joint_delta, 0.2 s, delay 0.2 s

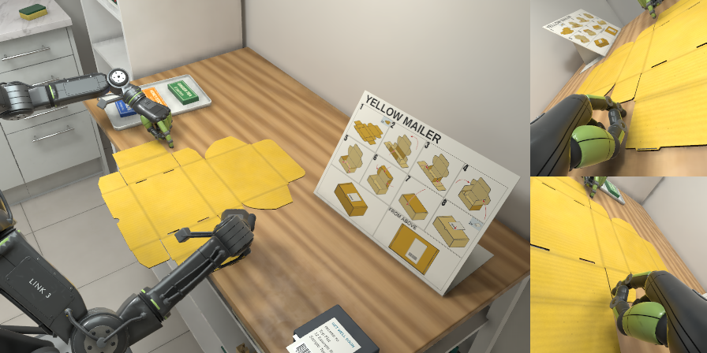R joints 24 41 -15 88 80 -70 -49, 510 -265 882, 10 16 -98, 54 82 19, 0, tips 33 78 95, 29 94 126, 6 40 64, -10 37 59, -22 38 55. L joints 38 38 -31 65 98 -64 -70, 558 233 855, 12 -29 -95, -42 85 -31, 0, tips 33 -78 94, 33 -95 125, 5 -40 64, -10 -37 59, -22 -37 54. Torso joints 461. Base. Camera 134 -975 1761, 42 64 -65, 83 -55 0

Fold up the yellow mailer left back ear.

R489469424685300493804500t500500500i499516496m500500500r500500500l500500499 L617397510197556363256500t500500500i494500500m500500500r500500500l500500500 B500500500
